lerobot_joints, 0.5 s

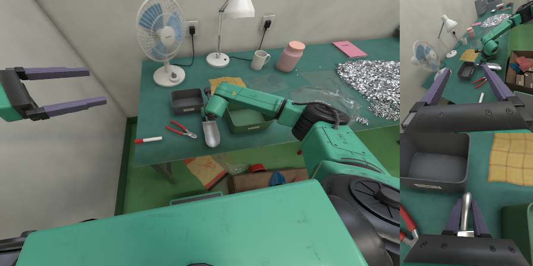R joints 62 41 -79 89 -139 60 57, 549 -118 777, 55 1 -83, 1 -100 0, 22. L joints -10 58 36 118 -64 72 -57, 406 197 1121, 51 -78 -37, -86 -45 -25, 80. Torso joints 719. Camera 119 -10 1334, 49 -8 -87, -17 -99 0
{"right_j1.pos": 61.7, "right_j2.pos": 41.2, "right_j3.pos": -79.5, "right_j4.pos": 89.4, "right_j5.pos": -138.8, "right_j6.pos": 60.0, "right_j7.pos": 56.7, "right_grip.pos": 27, "left_j1.pos": -9.9, "left_j2.pos": 58.4, "left_j3.pos": 36.0, "left_j4.pos": 117.8, "left_j5.pos": -63.7, "left_j6.pos": 71.6, "left_j7.pos": -56.6, "left_grip.pos": 100, "t1.pos": 719.1}

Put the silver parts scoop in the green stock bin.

{"right_j1.pos": 66.0, "right_j2.pos": 45.8, "right_j3.pos": -76.7, "right_j4.pos": 96.0, "right_j5.pos": -133.2, "right_j6.pos": 64.3, "right_j7.pos": 52.0, "right_grip.pos": 0, "left_j1.pos": -9.9, "left_j2.pos": 58.4, "left_j3.pos": 36.0, "left_j4.pos": 117.9, "left_j5.pos": -63.7, "left_j6.pos": 71.6, "left_j7.pos": -56.6, "left_grip.pos": 100, "t1.pos": 719.1}
